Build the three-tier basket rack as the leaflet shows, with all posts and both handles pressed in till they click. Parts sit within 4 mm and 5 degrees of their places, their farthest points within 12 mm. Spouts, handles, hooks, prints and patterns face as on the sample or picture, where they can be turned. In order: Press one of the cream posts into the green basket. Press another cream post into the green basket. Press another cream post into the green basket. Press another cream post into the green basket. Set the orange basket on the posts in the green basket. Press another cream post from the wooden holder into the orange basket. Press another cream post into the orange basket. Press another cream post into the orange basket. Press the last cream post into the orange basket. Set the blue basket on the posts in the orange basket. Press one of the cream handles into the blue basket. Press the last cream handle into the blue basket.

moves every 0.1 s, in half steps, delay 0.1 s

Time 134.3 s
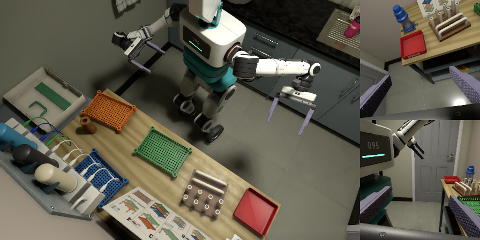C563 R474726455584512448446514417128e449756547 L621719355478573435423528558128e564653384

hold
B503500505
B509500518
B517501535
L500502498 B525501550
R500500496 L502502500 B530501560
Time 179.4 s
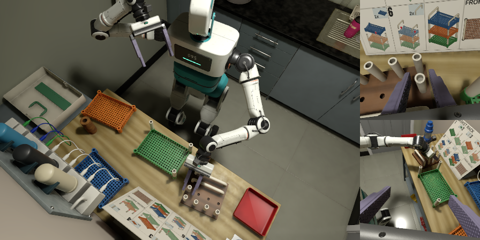C563 R480687421534571438412500452128e403690476 L515775294469571437410500544040e603741369

L498518494
L498510498
hold
L500500502500498500500
L500498502500498500460
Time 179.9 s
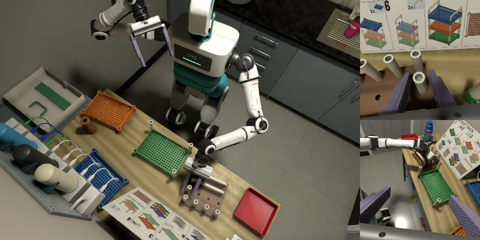C563 R480687421534571438412500452128e403690476 L515779293469571436410500544040e602743370

L500500500
hold
hold
hold
hold
L500496500
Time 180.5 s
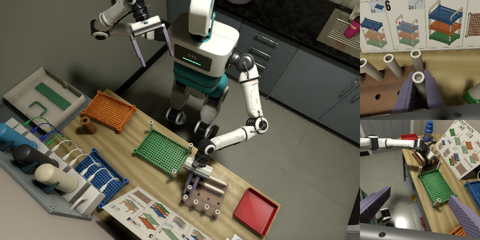C563 R480687422534571438412500452128e403690476 L515779293470571436410500543019e602743370

L500482500
L498466500e502482490
L492454504500502500500
L482446510
L468432516500506500500
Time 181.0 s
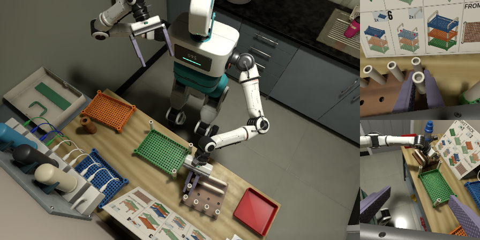C563 R480687421534571438412500452128e403690476 L514771294469571436410500544019e602740368

L456422522500510500500
L448420526500512500500
L442422530500512500500
L432434536500516500500
L422450540500518500500
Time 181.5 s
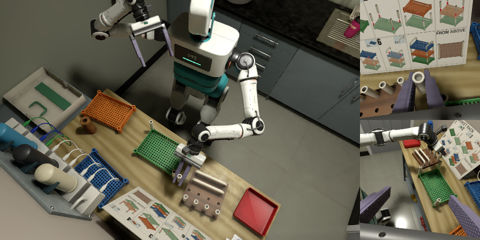C563 R480687421534571438412500452128e403690476 L500750301463571439415500552019e592733363

L414476546500518500500
L410496550500520502500
L408502554500522502500
L410504556500522500500
L412508558500522500500
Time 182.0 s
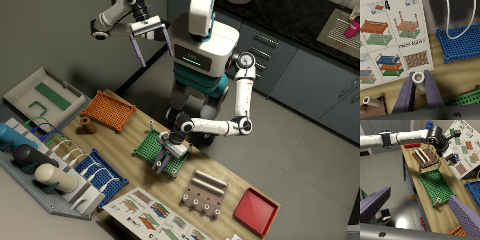C563 R480687421534571438412500452128e403690476 L476746314452571448427500568019e577730361

L416516560500520502500
L418524558500516502500
L420534558500514500500
L422538558500512500500
L426540556500510500500
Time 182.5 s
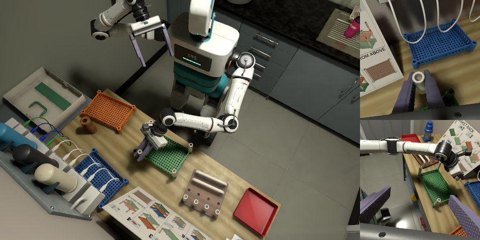C563 R480687421534571438412500452128e403690476 L452752330445571456439500579019e561731365

L434538550500510500500
L446534540500508502500
L464530526
L482526514
L494516506
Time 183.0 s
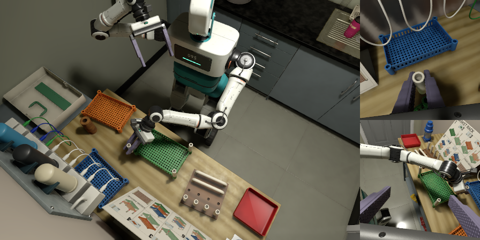C563 R480687422534571438412500452128e403690476 L438762341441571460444500583019e550734371

hold
hold
hold
hold
L512504508
L522510514500500498500
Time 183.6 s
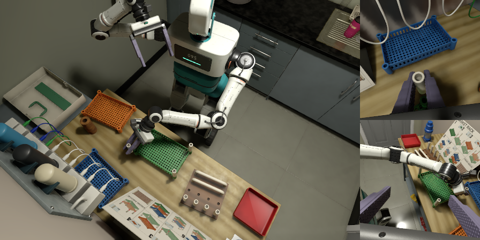C563 R480687421534571438412500452128e403690476 L438763342441570460444500583019e550735372

L520518512
L510522508
L504524504
L502522500
L500518500
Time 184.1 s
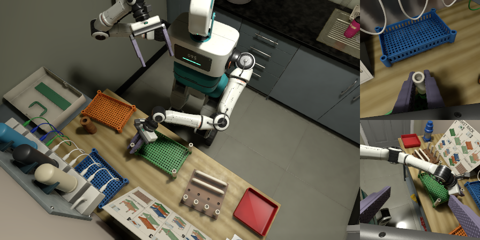C563 R480687421534571438412500452128e403690476 L441768344442571460444500583019e553738372

L500514500
hold
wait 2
L500520500502500498500
L500536498502500496500
L500546498504500494500
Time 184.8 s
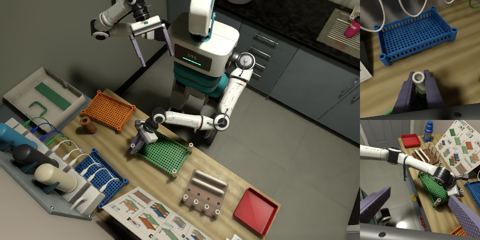C563 R480687422534571438412500452128e403690476 L441770344442571460444500583019e554739372

L500552498
L502554498
hold
hold
hold
